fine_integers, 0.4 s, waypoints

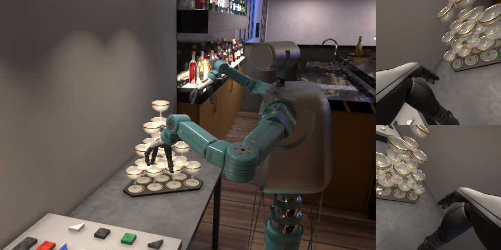R 497 -330 351, 0 0 -100, 92 38 0, 96, tips 15 -9 124, 22 103 125, 4 103 125. L 496 330 252, 0 1 -100, -92 39 1, 96, tips 15 9 124, 21 -102 126, 4 -103 125. Base. Camera 81 1377 783, 27 -91 -31, -96 -28 1
49740,-32969,35142,17408,26108,21,9600,1467,-912,12395,2154,10263,12529,394,10296,12526,49614,33004,25190,-17293,26154,162,9600,1531,876,12410,2127,-10172,12557,403,-10294,12526,0,0,0

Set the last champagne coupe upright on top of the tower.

done
